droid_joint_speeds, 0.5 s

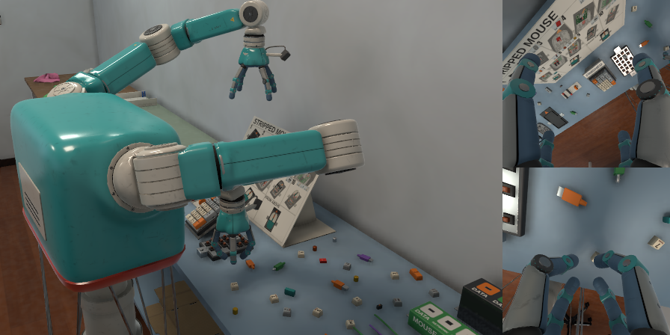R joints 91 41 -101 132 -104 67 54, 281 -120 78, 1 -1 -100, -54 -84 0, 29, tips 0 -21 123, 21 0 123, 0 21 123, -21 0 123. L joints 111 39 -72 65 -71 106 -37, 513 128 406, 0 0 -100, 0 -100 0, 126, tips 0 73 123, 73 0 123, 0 -73 123, -73 0 123. Torso joints 438. Base. Camera -262 -961 702, 54 76 -37, 82 -57 1

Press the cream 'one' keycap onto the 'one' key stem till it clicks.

[-0.01, 0.14, -0.08, 0.21, -0.12, -0.02, -0.28, 0.77, 0.000, 0.000, 0.000, 0.000, 0.000, 0.000, 0.000, 0.000, 0.000, 0.000, 0.000, 0.000, 0.00, 0.00, 0.00, 0.00, 0.00, 0.00, 0.00, 0.00, 0.000, 0.000, 0.000, 0.000, 0.000, 0.000, 0.000, 0.000, 0.000, 0.000, 0.000, 0.000, 0.000, 0.000, 0.000, 0.000]
